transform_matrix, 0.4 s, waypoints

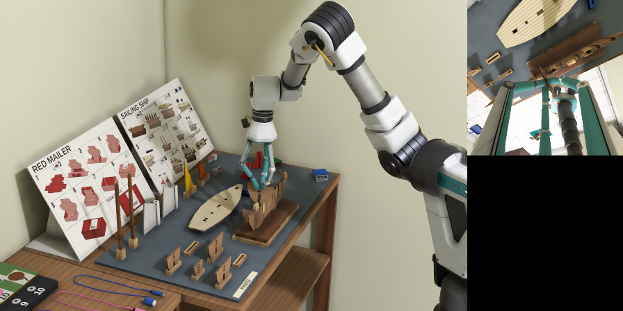R 221 -581 168, 5 4 -100, -89 46 -3, 1, tips 0 -3 198, 10 6 199, -5 3 197. Base. Camera 1321 961 1118, -50 -76 -41, -84 54 1
matrix: -0.454 -0.889 0.054 0.221 -0.889 0.457 0.036 -0.581 -0.057 -0.031 -0.998 0.168; gripper: 0.001; thumb: 0.000 -0.003 0.198; index: 0.010 0.006 0.199; middle: -0.005 0.003 0.197
base: 0.000 0.000 0.000

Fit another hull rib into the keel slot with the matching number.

matrix: -0.427 -0.904 -0.016 0.225 -0.904 0.427 0.003 -0.582 0.004 0.015 -1.000 0.163; gripper: 0.007; thumb: 0.000 0.010 0.193; index: -0.006 -0.008 0.191; middle: 0.008 -0.004 0.191
